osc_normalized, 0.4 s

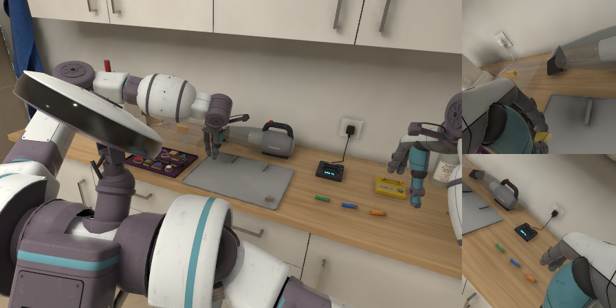R 384 -633 233, 0 0 -100, 100 0 0, 119, tips 21 -14 152, 30 130 154, 6 130 155. L 721 -82 73, 1 0 -100, -86 -52 -1, 10, tips 21 -44 153, 34 -75 155, 9 -73 154. Base. Camera -274 -297 623, 87 13 -48, 16 -99 3

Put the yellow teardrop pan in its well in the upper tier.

[0.000, 0.000, 0.000, 0.000, 0.000, 0.000, -1.00, 0.000, 0.000, 0.000, 0.000, 0.000, 0.000, 0.000, 0.000, 0.000, 0.034, 0.677, 0.004, 0.001, 0.001, -0.657, 1.00, 0.000, 0.000, 0.000, 0.000, 0.000, 0.000, 0.000, 0.000, 0.000, 0.000, 0.000, 0.000]
